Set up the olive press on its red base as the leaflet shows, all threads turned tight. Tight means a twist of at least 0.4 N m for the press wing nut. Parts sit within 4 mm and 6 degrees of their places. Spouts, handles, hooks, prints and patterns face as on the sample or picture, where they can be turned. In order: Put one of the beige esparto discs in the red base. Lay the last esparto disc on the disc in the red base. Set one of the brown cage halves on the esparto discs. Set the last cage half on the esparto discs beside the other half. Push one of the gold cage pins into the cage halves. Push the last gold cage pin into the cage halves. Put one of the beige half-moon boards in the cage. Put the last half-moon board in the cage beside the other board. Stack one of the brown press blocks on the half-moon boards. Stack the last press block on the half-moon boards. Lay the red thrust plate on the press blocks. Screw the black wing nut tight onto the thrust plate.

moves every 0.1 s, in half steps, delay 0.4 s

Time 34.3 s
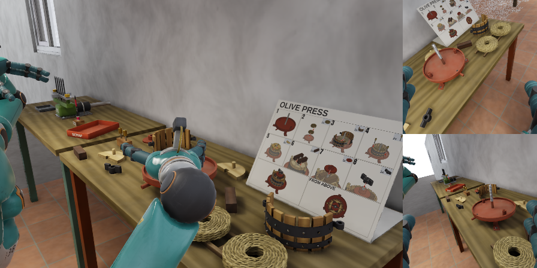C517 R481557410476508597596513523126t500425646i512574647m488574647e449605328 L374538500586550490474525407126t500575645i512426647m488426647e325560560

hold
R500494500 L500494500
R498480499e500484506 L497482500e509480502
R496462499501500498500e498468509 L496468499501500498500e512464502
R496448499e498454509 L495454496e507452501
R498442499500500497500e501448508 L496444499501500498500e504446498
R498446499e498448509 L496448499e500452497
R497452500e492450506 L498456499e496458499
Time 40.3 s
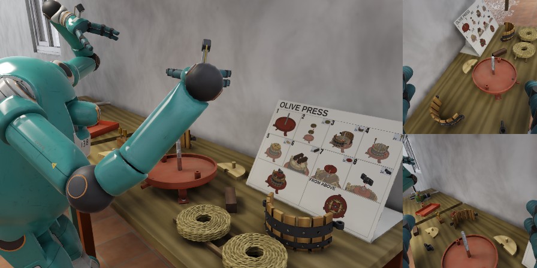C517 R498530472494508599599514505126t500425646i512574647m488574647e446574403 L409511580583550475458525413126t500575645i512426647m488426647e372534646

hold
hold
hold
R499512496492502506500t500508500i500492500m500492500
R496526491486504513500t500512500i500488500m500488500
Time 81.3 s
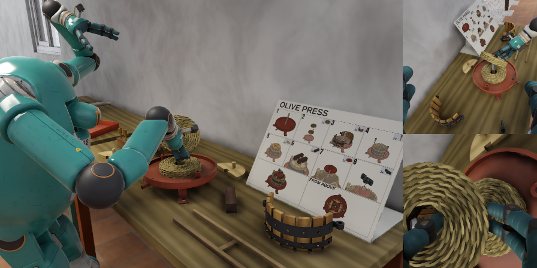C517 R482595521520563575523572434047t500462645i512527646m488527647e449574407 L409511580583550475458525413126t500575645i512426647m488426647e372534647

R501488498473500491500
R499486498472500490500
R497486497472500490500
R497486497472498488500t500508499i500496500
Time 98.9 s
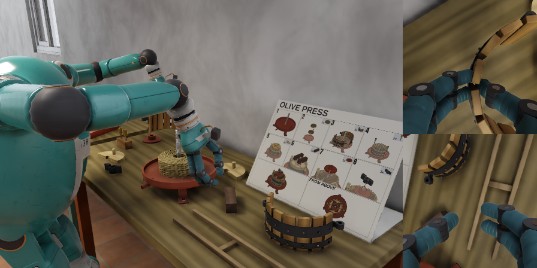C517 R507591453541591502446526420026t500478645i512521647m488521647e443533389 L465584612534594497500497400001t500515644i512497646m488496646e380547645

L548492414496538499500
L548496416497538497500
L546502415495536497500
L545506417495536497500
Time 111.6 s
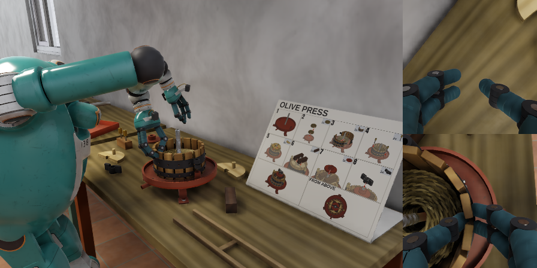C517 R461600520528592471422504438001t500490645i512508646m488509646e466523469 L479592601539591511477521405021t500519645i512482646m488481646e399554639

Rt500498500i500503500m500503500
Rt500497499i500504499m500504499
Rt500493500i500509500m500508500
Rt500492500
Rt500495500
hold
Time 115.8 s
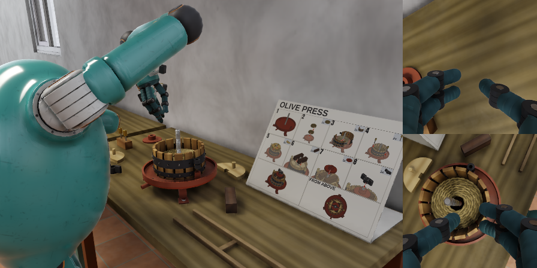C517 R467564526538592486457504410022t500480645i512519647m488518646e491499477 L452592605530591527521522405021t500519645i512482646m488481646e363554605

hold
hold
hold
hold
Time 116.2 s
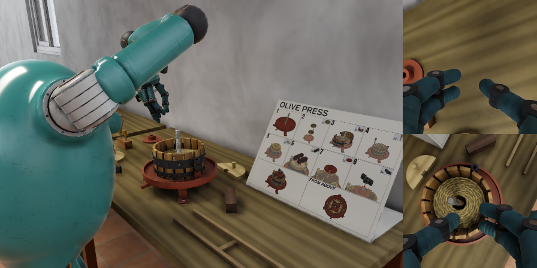C517 R467564527538592488460504408022t500480645i512519647m488518646e493499479 L450592605529591528525522405021t500519645i512482646m488481646e361554601

hold
R503500500 L497500503t500502500i500498500m500499500
R521498489503498500500 L482502513499506504500t500504500i500496500m500497500
R542494476504496501500 L461504527497512509500
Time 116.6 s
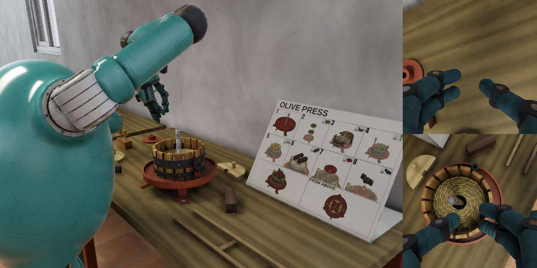C517 R467564527538592488460504408022t500480645i512519647m488518646e493499479 L450592606529591528524522405021t500519645i512482646m488481646e361554602

R564490467506492503500 L442506541496516513500
R579490459507490501500 L430508552495520517500
R586488455507490501500 L421510558494522519500
R586488455507490501500 L420510559494524519500
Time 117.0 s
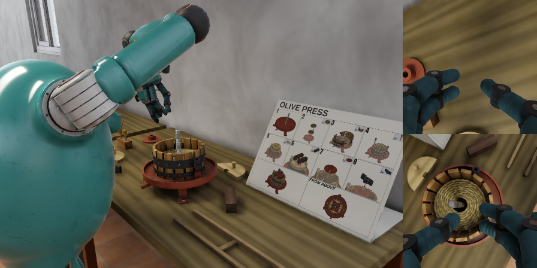C517 R470564526538592489461505408022t500480645i512519647m488518646e495499477 L447592608528592527521521405025t500522645i512479646m488480646e359553601

R588488453507490501500 L420510559495524517500
R588490453508490500500 L421508558493524516500
R589488455508490500500e524508399 L421508558492524517500
R589488455508490500500e515508399 L420510559492524517500
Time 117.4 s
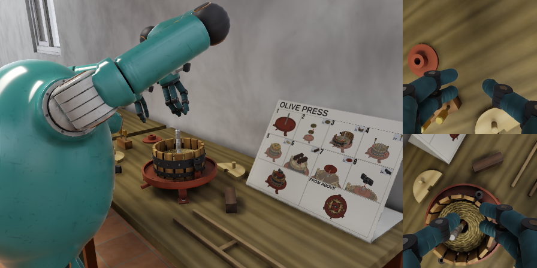C517 R487561517537593497468509406022t500480645i512519647m488518646e506500460 L432594619520596520504519402028t500523645i512478646m488478646e347547600

R586488455508490500500 L423512556491524516500
R586488455508490500500 L428510553492522514500
R589488455507490498500 L441508543493518513500
R589488455507490498500 L457504531496514507500
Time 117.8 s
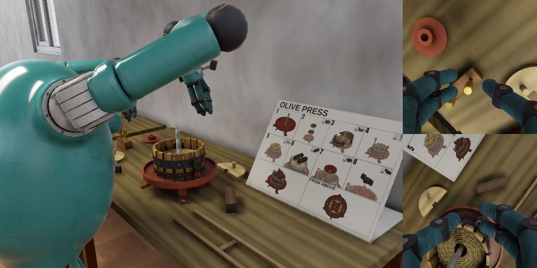C517 R506559507536593505475515404022t500480645i512519647m488518646e514502438 L414596631511599511484513402028t500523645i512478646m488478646e339541598

R586488455508490500500 L476502516499508504500
R581490458508492500500
R564492467506494500500
R546494477504494498500
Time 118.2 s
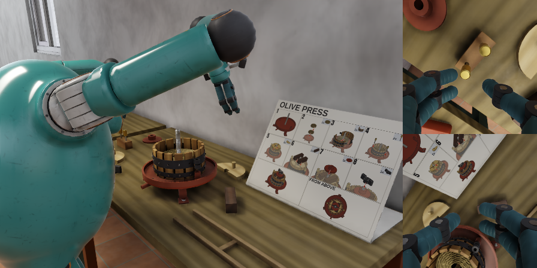C517 R525556498536592513482521404022t500480645i512519647m488518646e515506418 L400598642503600504469505405028t500523645i512478646m488478646e337539597

R525496488
R507498496
hold
hold
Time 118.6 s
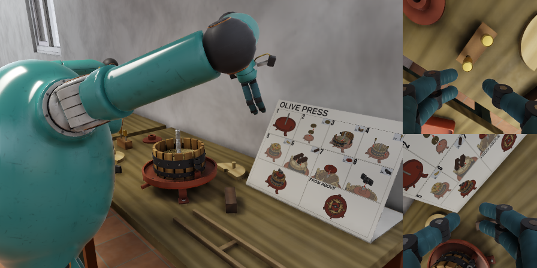C517 R541554489534592520488526404022t500480645i512519647m488518646e513509405 L398598643501600504467505406028t500523645i512478646m488478646e336539597

L504520501
L507540501
L506548503
L504546504
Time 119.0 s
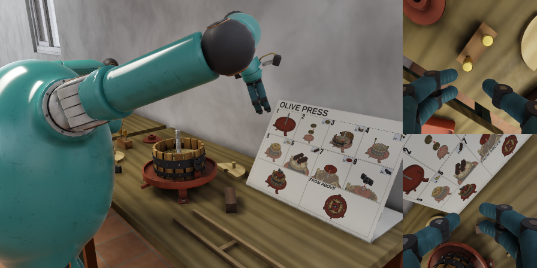C517 R543554488535591521489526404022t500480645i512519647m488518646e512510403 L398598643501600504467505406028t500523645i512478646m488478646e336539597

L503542503
L500534500
L500518500
L500506500
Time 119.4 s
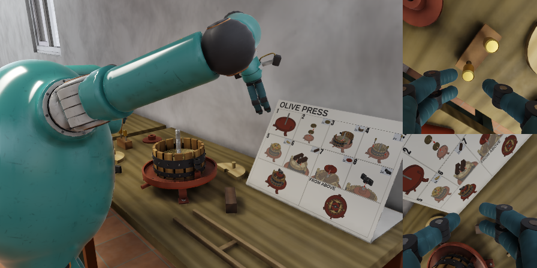C517 R543554488535591521489526404022t500480645i512519647m488518646e512510403 L399606643501600504467504406028t500523645i512478646m488478646e337542597

hold
hold
Lt500496500i500504500m500505500
hold
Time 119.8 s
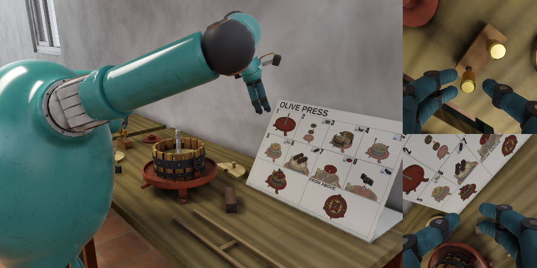C517 R542554488535591521489526404022t500480645i512519647m488518646e512510403 L400612644501600504467504406028t500523645i512478646m488478646e338546598

Lt500496500i500504500
Lt500496500i500504500m500505500
Lt500496500i500504500m500505500
Lt500496500i500504500m500505500
Lt500496500i500504500m500505500
Lt500496500i500504500m500505500
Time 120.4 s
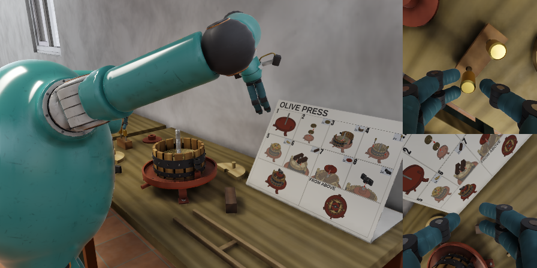C517 R542554488535591521489526404022t500480645i512519647m488518646e512510403 L400612644501600504467505406020t500519645i512482646m488483646e338546598

Lt500501500i500502500m500505500
Lt500497499i500503499m500502499
Lt500490496i500508497m500507497
Lt500485494i500510496m500508496
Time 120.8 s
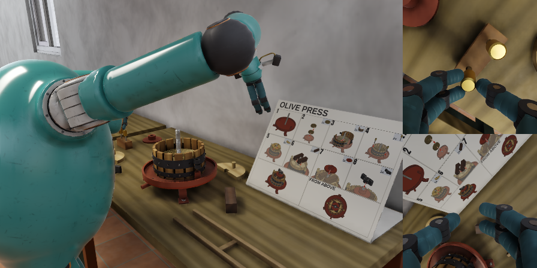C517 R542554488535591521489526404022t500480645i512519647m488518646e512510403 L400612644501600504467505406012t500515645i512485646m488488647e338546598

L500488500t500487494
L500466500t500487495i500511496m500509496
L500446500
L501438499i500512495
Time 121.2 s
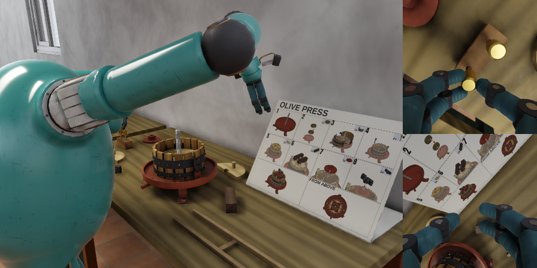C517 R542554488535591521489526404022t500480645i512519647m488518646e512510403 L400612644501600504467505406009t500514645i512487646m488490646e338546598

L507430490t500485493i500513494m500511495
L518418478t500484492i500515494m500512495
L527412465497502500500t500483491
L534412455497504500500i500515494
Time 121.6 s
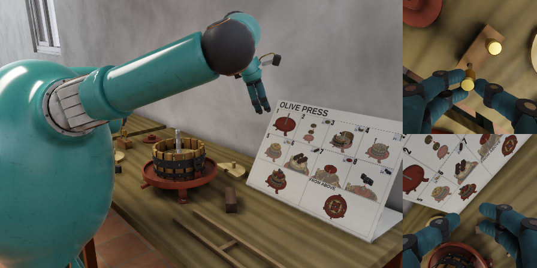C517 R542554488535591521489526404022t500480645i512519647m488518646e512509403 L400606644502600504467505406007t500513645i512487646m488491646e338543598

L538416448500506500500t500483492i500516493
L543422442500506500500
L549432436500506500500
L554442430499508501500e536482509
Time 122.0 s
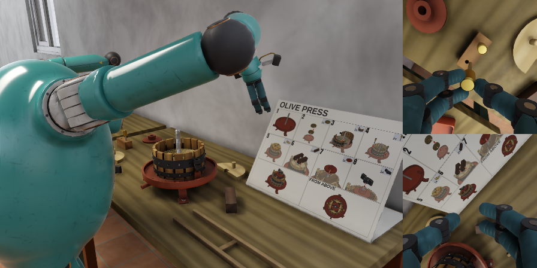C517 R542554488535591521489526404022t500480645i512519647m488518646e512509403 L403589639501600504466504406006t500512645i512487646m488492646e339537598

L557446427497508500500e540468507
L558452423499510499500e541464506
L560462422499510499500e544468506
L561468420499510501500e554474507
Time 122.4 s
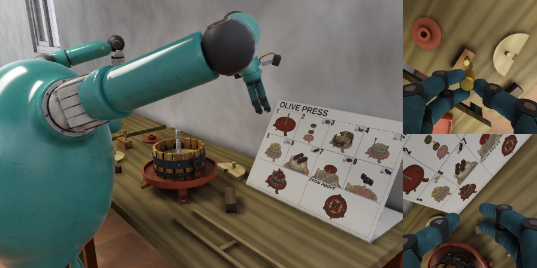C517 R542554488535591521489526404022t500480645i512519647m488518646e512510403 L412572627502600505462505408005t500512644i512486646m488493645e343533599

L562470419499510501500e558474505
Re497492500 L564476417499512499500e562472501
L565480419499512499500e562470498
L564482417499512499500i500517492m500508496e569470494
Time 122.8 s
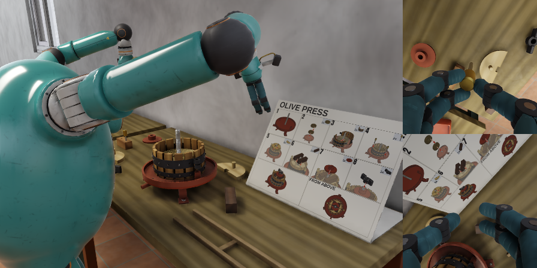C517 R542554488535591521489526404022t500480645i512519647m488518646e512509403 L424562610502600504456504410005t500512644i512486646m488494645e352526601

L565490416500512500500e578480493
L567490417500512500500e577474488
L567496417499512499500e579478483
L565492416499512499500e580484479
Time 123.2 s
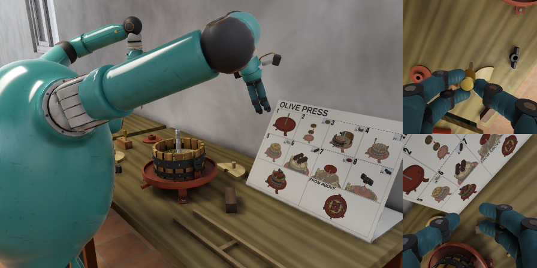C517 R542554488535591521489526404022t500480645i512519647m488518646e512508402 L438556593502600504448504414005t500512644i512486646m488494645e366520601

L564496414499512499500
L564500414500512500500
L564502417500514500500
L562506416500516500500
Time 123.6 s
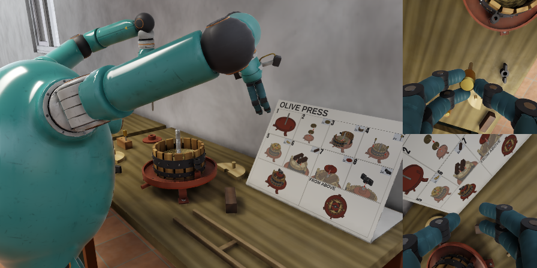C517 R543554488535591521489526404022t500480645i512519647m488518646e512509402 L454554572502600503440504420005t500512644i512487646m488494645e388514597

L561508415499516499500
L561510415499516499500
L561514415501518499500
L558522415501520499500
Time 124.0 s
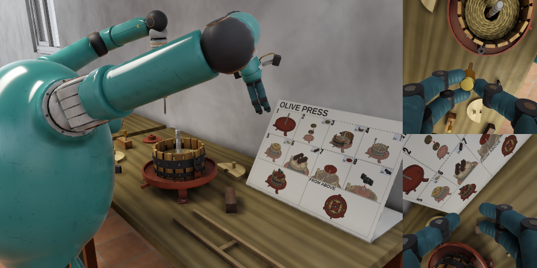C517 R543554488535591521489526404022t500480645i512519647m488518646e512509403 L466554556502600503433504426005t500512644i512487646m488494645e402514592

L555530415499522499500e562506440
L551538419499524499500
L543550425500526497500
L533566432501530499500
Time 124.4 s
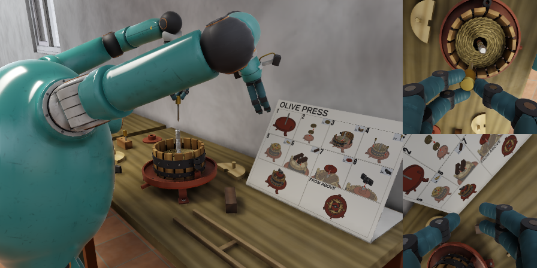C517 R542554488535591521489526404022t500480645i512519647m488518646e512509403 L479557538502600503424504435005t500512644i512486646m488494645e419514580

L520568447500528500500i500518492m500507497
L507558466499522499500
L502538483499514499500
L500516494
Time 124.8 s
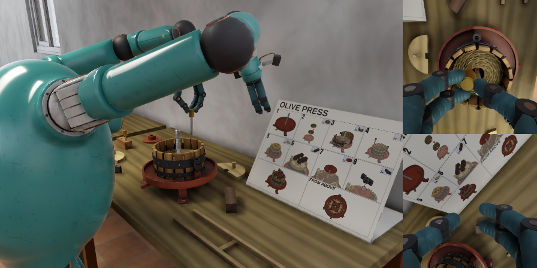C517 R542554488535591521489526404022t500480645i512519647m488518646e512509403 L490565520503600502414504449005t500512644i512486646m488494645e432517568

hold
hold
L499502501500502497500
L497506503500506497500
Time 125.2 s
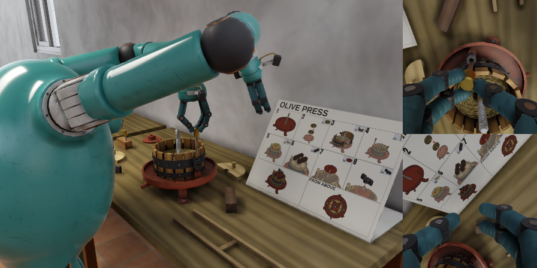C517 R543554488535591521489526404022t500480645i512519647m488518646e512509403 L492577511504600501407504464005t500512644i512487646m488493645e437524563

L497508503500506497500
L499506501500506497500
L499506501500506497500
L499508501499506499500
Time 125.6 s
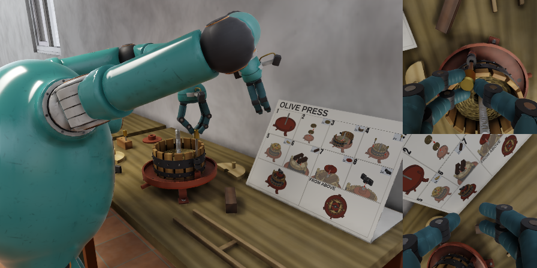C517 R543554488535591521489526404022t500480645i512519647m488518646e512509403 L492578511505600501406505466005t500512644i512487646m488493645e437524563

L499514501
L500520500
L501524499
L501524499
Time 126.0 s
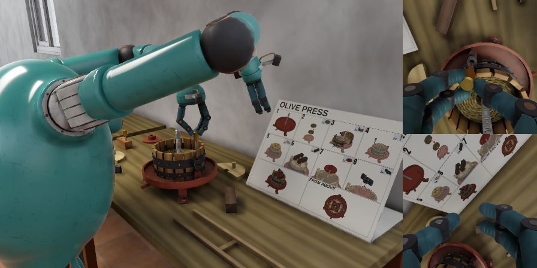C517 R542554488535591521489526404022t500480645i512519647m488518646e512509403 L492580512507600501405507470005t500512644i512487646m488493645e436525565

L501528499
L500530500
L499530501
L499528501
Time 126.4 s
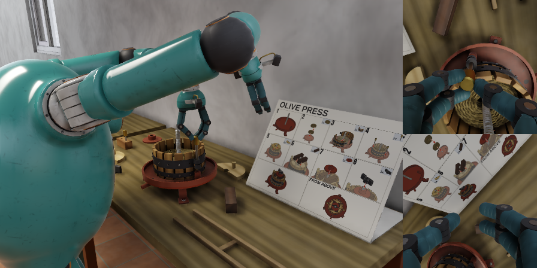C517 R542554488535591521489526404022t500480645i512519647m488518646e512509403 L492584512507600500404506471005t500512644i512487646m488493645e436528565

L500526500
L500524500
L500522500i500519491m500506498
L500520500
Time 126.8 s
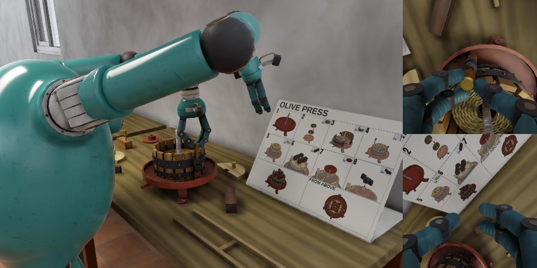C517 R542554488535591521489526404022t500480645i512519647m488518646e512509403 L492590512507600500404506471005t500512644i512487646m488493645e436531565

L500512500
hold
hold
Lt500492497i500510496m500503499
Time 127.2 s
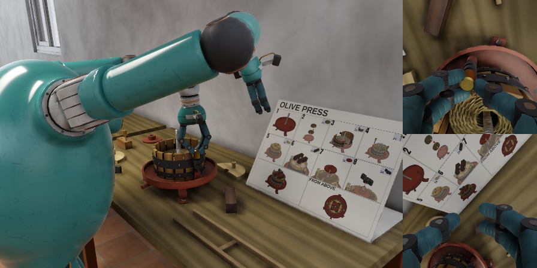C517 R542554488535591521489526404022t500480645i512519647m488518646e512509403 L492595512507600500404506471005t500512644i512487646m488493646e436534566

Lt500499500i500501500m500501500
Lt500501500i500499500m500498500
L500502500t500502500i500497500m500497500
Lt500503499i500497499m500495500
Lt500505500i500496500m500490501
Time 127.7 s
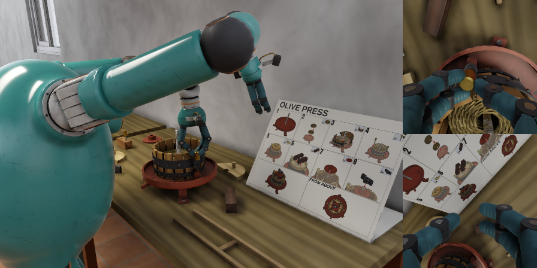C517 R542554488535591521489526404022t500480645i512519647m488518646e512509403 L492596512507600500404506471005t500512644i512486646m488493646e436535566

Lt500506500m500490501
Lt500503500i500499500m500493500
L500486500t500501501m500497500
L497462500i500501500
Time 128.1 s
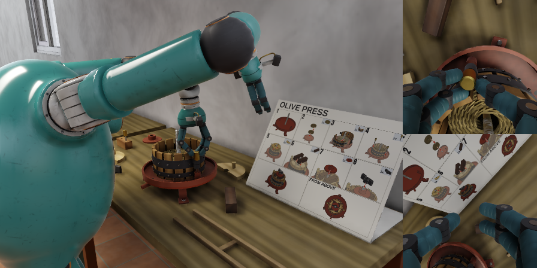C517 R542554488535591521489526404022t500480645i512519647m488518646e512509403 L492597512507600500404506471011t500515645i512483647m488491646e436535566

L490440502500498500500
L482428505500490500500
L471428517500480500500
L456440535499470501500
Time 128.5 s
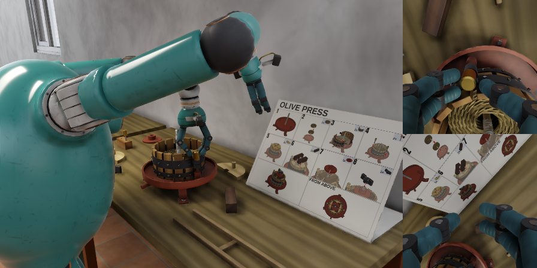C517 R542554488535591521489526404022t500480645i512519647m488518646e512509403 L492596512507600500404506471021t500520645i512481647m488482646e436535566

L448458553497464503500
L445470564497462503500
L444478571497462503500
L446484575499462501500
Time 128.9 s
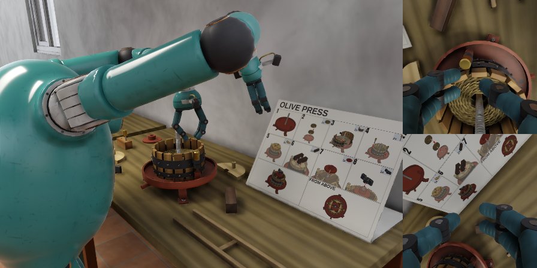C517 R542554488535591521489526404022t500480645i512519647m488518646e512509402 L488581513507600501407507464021t500519646i512481647m488482646e434527568

L445490580500462503500
L445492582499462504500
L445496585497462503500
L445498588499462501500
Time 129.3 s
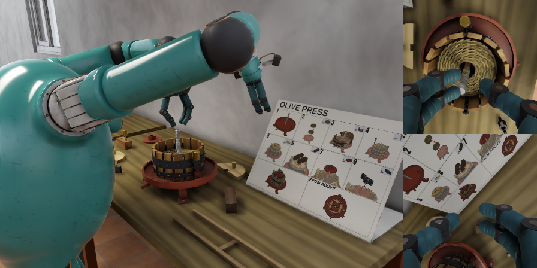C517 R542554488535591521489526404022t500480645i512519647m488518646e512509403 L477574527506600500420505440021t500519646i512481647m488482646e422523581

L443502587500462503500e413492537
L442504588500462503500
L445508588500462503500
L445510591500462503500
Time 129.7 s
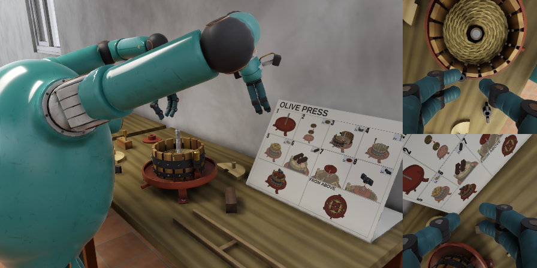C517 R543554488535591521489526404022t500480645i512519647m488518646e512509402 L465572544504600501441503419021t500519646i512481647m488482646e405522592

L443514590501462501500
L442516588501462501500
L443520587501462501500
L445524588501462501500
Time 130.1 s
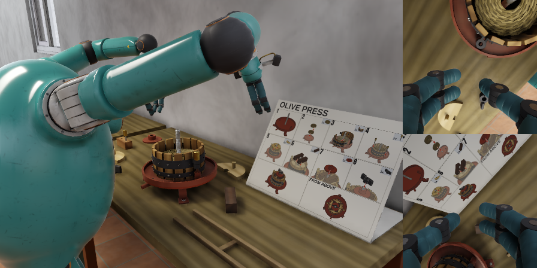C517 R542554488535591521489526404022t500480645i512519647m488518646e512509402 L452573563503600501466502406021t500519646i512481647m488482646e386522599

L443526587501462501500e431498495
L442528588501462501500e433496492
L442532588500462500500e440498491
L443536587500462500500
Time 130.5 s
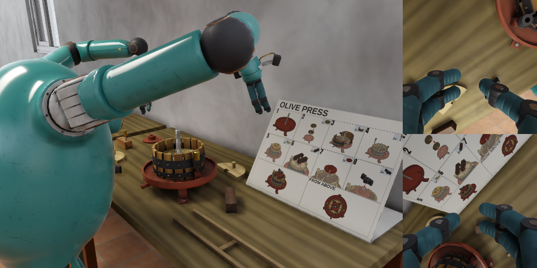C517 R542554488535591521489526404022t500480645i512519647m488518646e512509402 L440577583501600502494502400021t500519646i512481647m488482646e367523602

L442538585501462501500
L442542585503462503500
L443544584501464501500
L445544580503464500500
